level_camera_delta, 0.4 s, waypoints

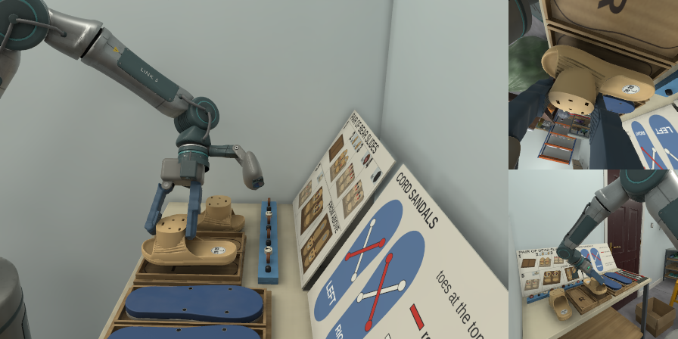R -131 423 818, -3 77 -64, 100 1 -4, 61. Base. Camera 517, 0 34 94, 100 0 0

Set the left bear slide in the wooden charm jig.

R500504500500501500489 B500500500
